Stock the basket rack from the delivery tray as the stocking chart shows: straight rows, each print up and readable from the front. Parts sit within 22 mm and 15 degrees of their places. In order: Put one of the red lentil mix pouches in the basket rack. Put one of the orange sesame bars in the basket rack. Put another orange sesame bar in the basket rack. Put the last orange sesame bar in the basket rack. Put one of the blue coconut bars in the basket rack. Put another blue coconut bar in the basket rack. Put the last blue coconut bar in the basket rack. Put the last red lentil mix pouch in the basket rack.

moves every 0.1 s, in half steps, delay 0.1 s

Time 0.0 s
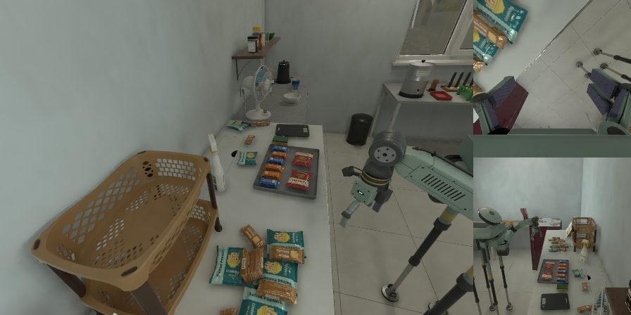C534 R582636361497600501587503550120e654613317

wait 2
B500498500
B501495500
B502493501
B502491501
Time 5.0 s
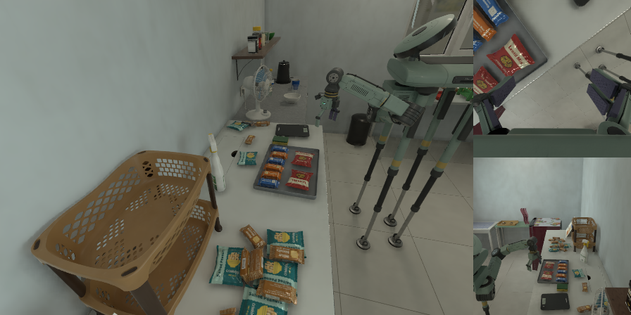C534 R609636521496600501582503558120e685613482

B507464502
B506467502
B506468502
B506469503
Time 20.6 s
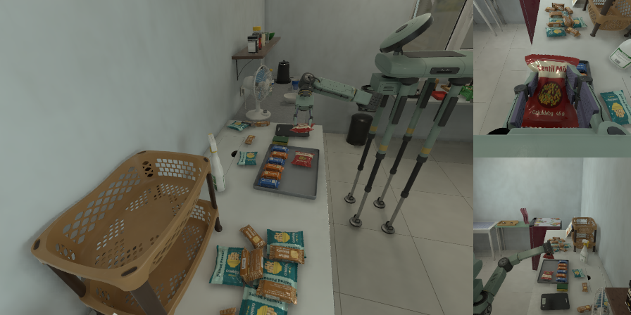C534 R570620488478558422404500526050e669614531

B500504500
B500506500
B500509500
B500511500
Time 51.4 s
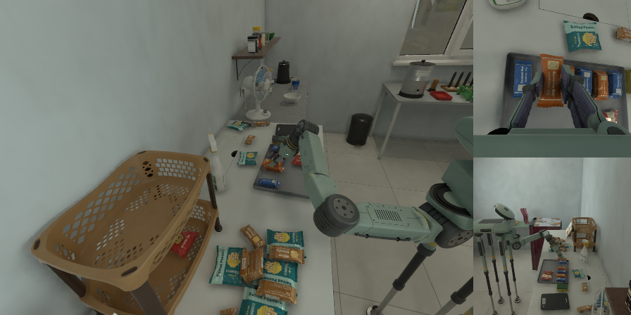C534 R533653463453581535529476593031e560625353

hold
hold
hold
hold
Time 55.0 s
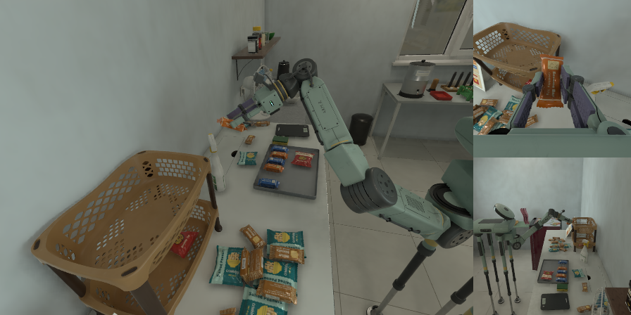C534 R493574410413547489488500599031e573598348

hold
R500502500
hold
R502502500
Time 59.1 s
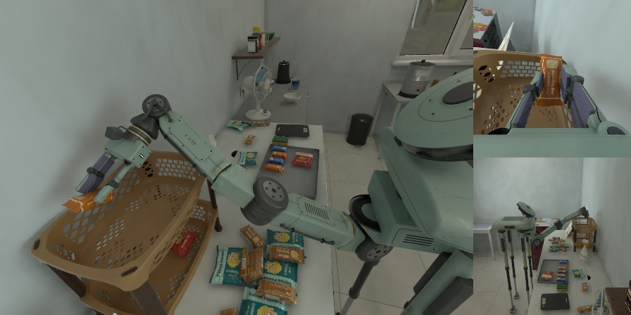C534 R412581339452544425413471539031e509601347

R511496459498480508500
hold
hold
hold
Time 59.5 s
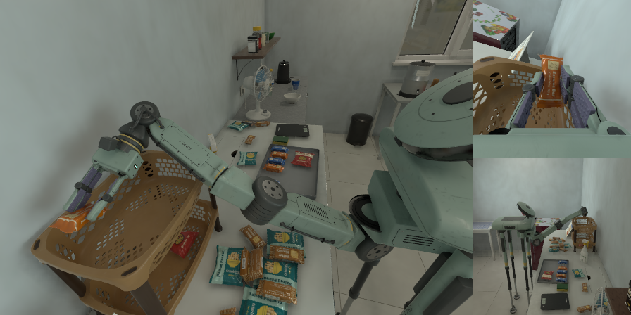C534 R415581329462542417409466524031e509601348

hold
hold
hold
R502498500
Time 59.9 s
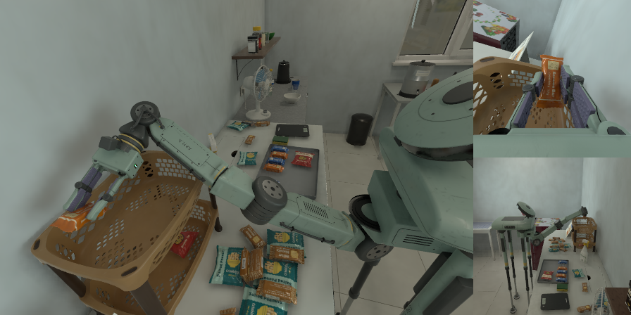C534 R415581329462541417409466524031e509601348

hold
hold
hold
hold
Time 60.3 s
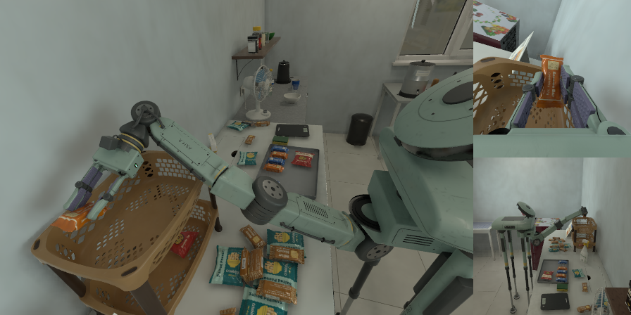C534 R415581329462541417409466524031e509601348

hold
R500514500510504500500
R498530500521508498500
R498542498529512496500
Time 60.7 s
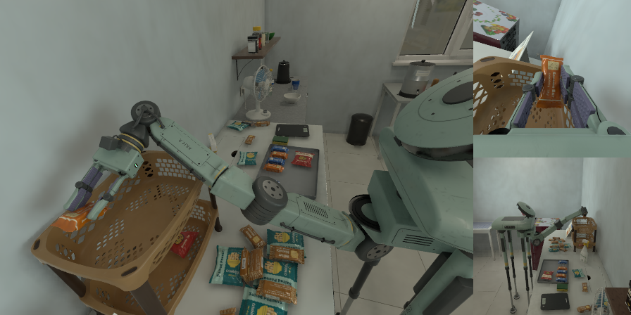C534 R415581330461543418409465524031e509601346

R498546500534512495500
R500550502536512493500
R500552502534512493500
R500558502535512489500
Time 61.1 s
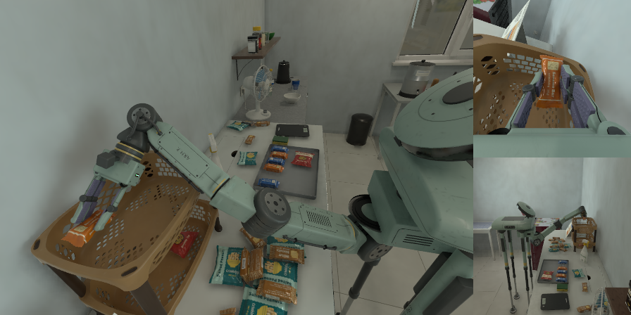C534 R415591329457561433410462523031e509603338

R500562500535510489500
R502572500531508488500
R502580500525508487500
R500572500517506489500
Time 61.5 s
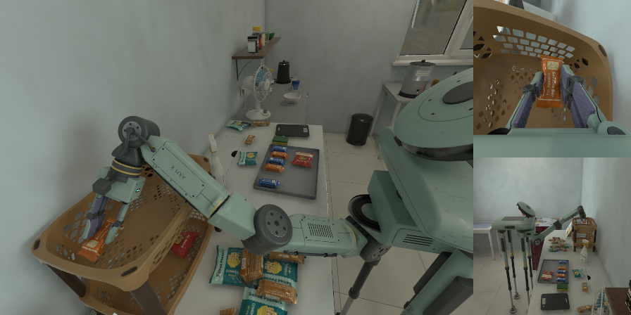C534 R415603330458577453409463521031e508608329

R500554502509502494500
R500526502
hold
hold
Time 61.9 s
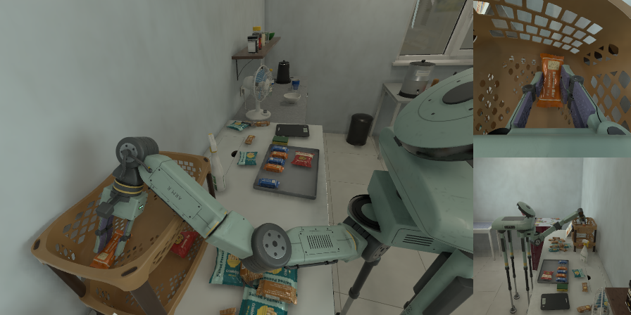C534 R415615330460583461408466521031e507614323

R500502498
R500502498500500500516
hold
hold
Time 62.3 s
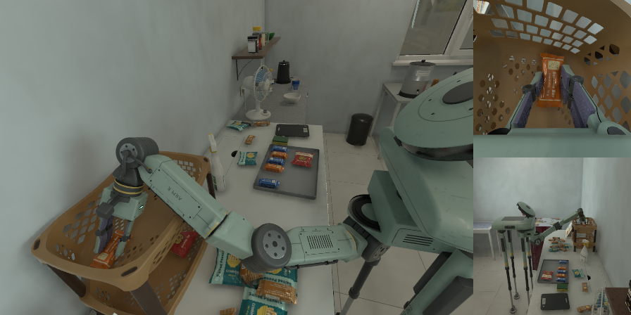C534 R415615330460583461408466521033e507615323

hold
hold
hold
R502496500
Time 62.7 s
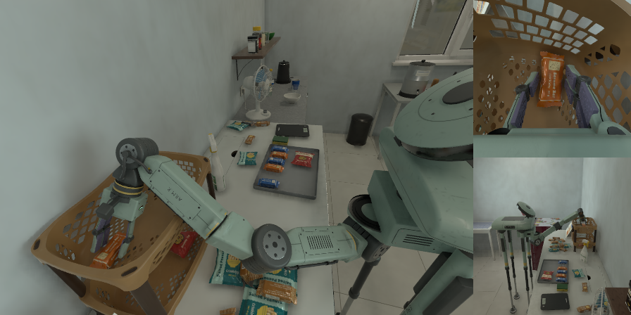C534 R415615330460583461408466521047e507615323

R506482499498500502500
R511462498495500503500
R511438496488498508500
R507424495480494510500
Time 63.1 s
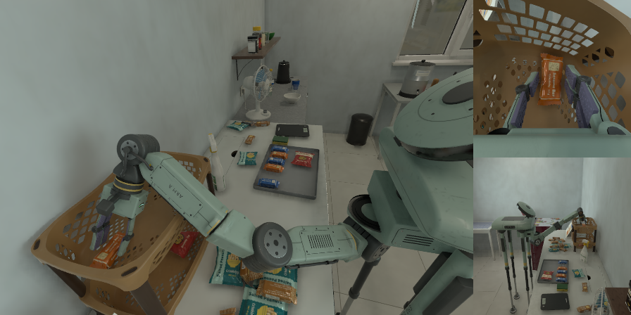C534 R416611330460582459409465521047e508613323

R500424498473490513500
R496434499469490512500
R494444499467490510500
R494448499467490510500
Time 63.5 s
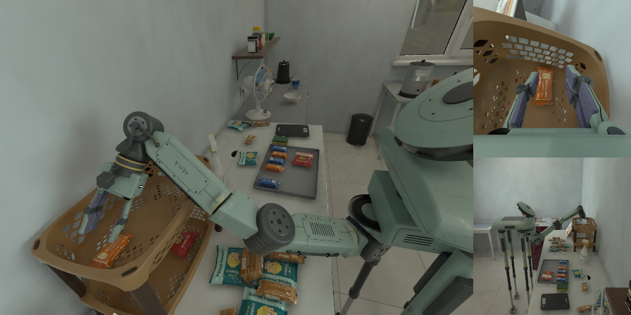C534 R416597329456570444410462523047e510605330

R496450501465488509500
R496454501466488507505
R494456499467488503500
R496460499471488502500
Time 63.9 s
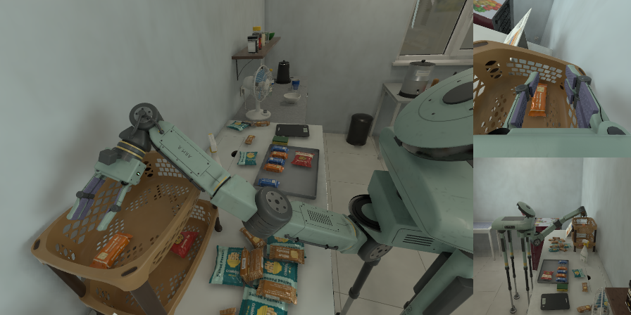C534 R415586329459553426410463524047e510601340

R498474500481492502497
hold
hold
hold
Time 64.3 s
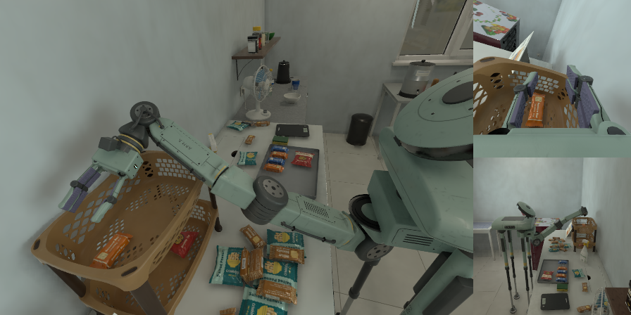C534 R415581329462542417409466524049e509600347

hold
hold
R500500502
R497500514500504498500
R493502533500512498500
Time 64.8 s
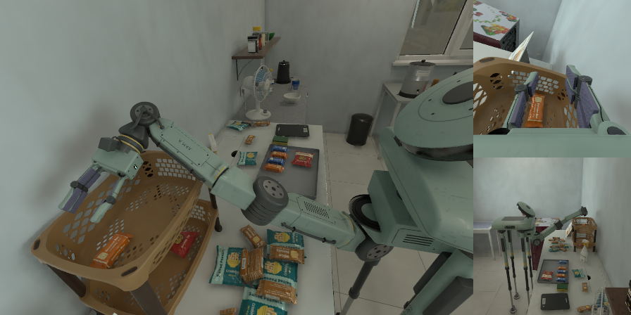C534 R415581329462541417409465524049e509600347

R490502557500522498500
R489502582500530498500
R492502609501538496500
R497502630501544496500e498502502
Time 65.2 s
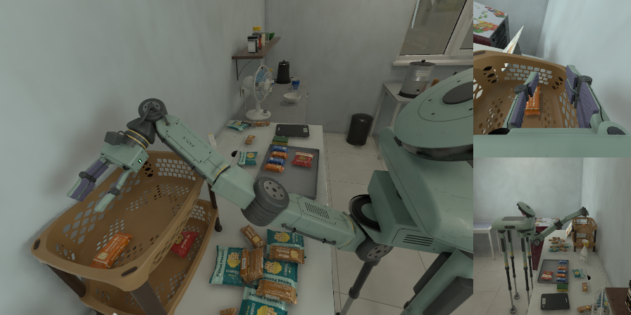C534 R413581339452542423413467536049e510600346

R510498649501550496500e498504500
R525498665499556496500
R546494673497560495500
R568494675496564497500
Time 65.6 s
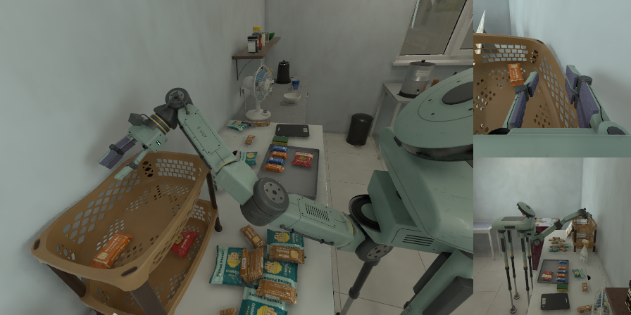C534 R415581369430543444430469564049e510600346

R592492678496568499500
R612494670494568501500
R630494660491568502500
R640498640489564502500
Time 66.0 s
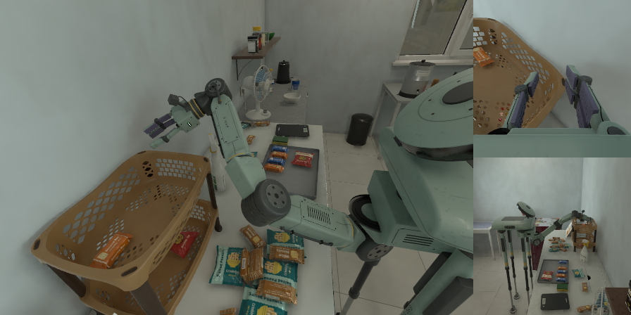C534 R432580405412542479466473590049e510599344

R652500624489562504500
R655504602489558506500
R649510580486552507500
R638514562486546507500
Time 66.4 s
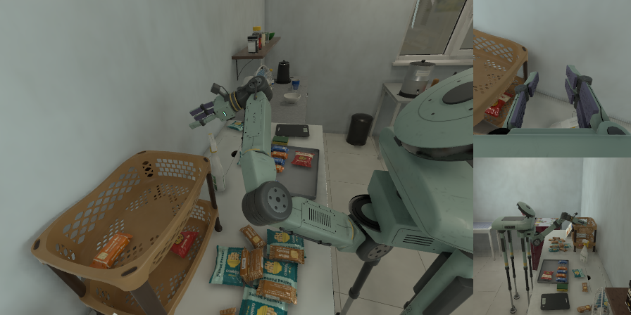C534 R462579431409538515507480598049e511599342

R623516546488540508500
R602516531491532506500
R578514520493526505500
R554512513493518503500
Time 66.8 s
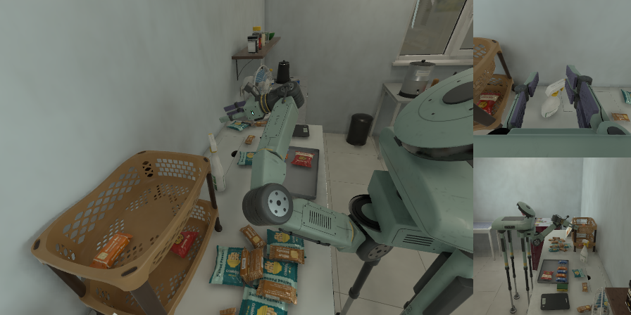C534 R487582441414535537536490593049e511599342

R531508507496510501500
R512504502
R502500500500502500500
hold
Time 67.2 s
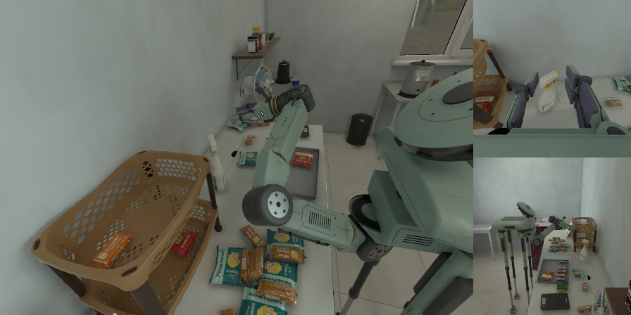C534 R495584443417535543544493590049e511599341

R500500500
hold
R501508504500500498500
R507524518499500494500
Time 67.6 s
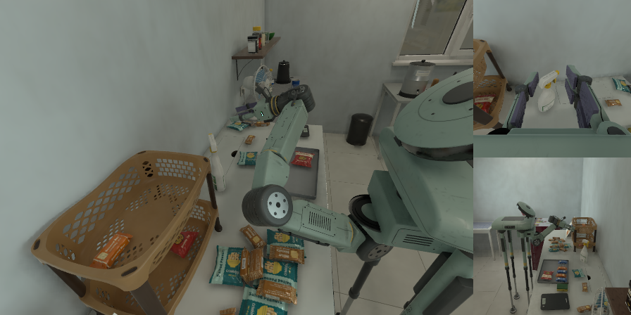C534 R495584443417534544544493589049e511599341

R515550536498500489500
R525574554499500484500
R537598569498500479500e485520570
R553620578495500476500e485528591
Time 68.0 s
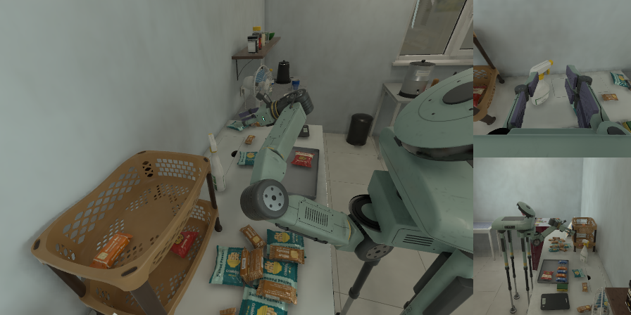C534 R499595451420542544543490589049e509600347

R569634582493500476500e491530602
R580640576490498478500e498530606
R590642568490496480500
R598644557487496483500
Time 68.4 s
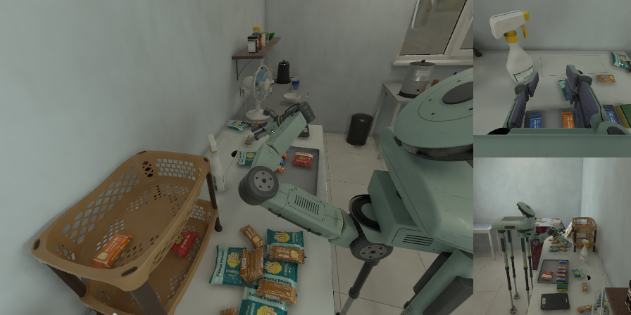C534 R513623467428556540540488591049e507606367

R595632544488496487500
R590616531490498490500
R579600521491498494500
R565578512493498496500
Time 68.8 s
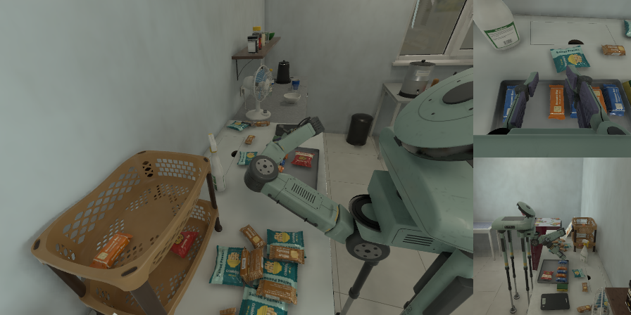C534 R532649476431565533537492593049e511613388

R546554505495498497500
R524528501496500497500e512504521
R508510500
hold
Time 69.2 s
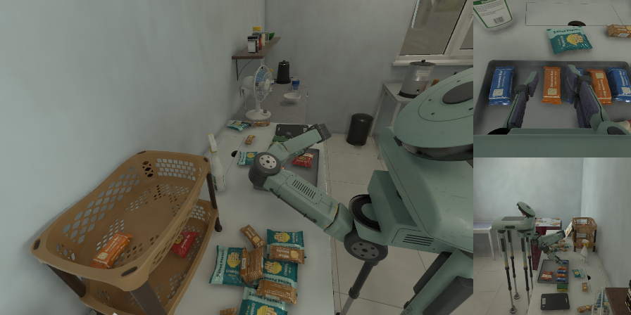C534 R540659477432567530536495593049e515616398

hold
R500504502
R495520503500502500500
R489538506
R486552507500502500500
